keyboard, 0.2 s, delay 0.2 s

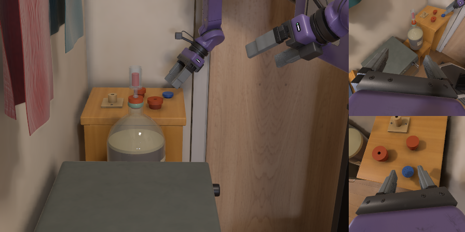R 3 528 1677, -63 75 -23, -35 0 94, 56. L 199 267 1043, -68 55 48, 71 35 61, 94. Camera 583, 1 36 93, 100 -2 0

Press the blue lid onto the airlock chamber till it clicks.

R> a4 f9 s1 x7
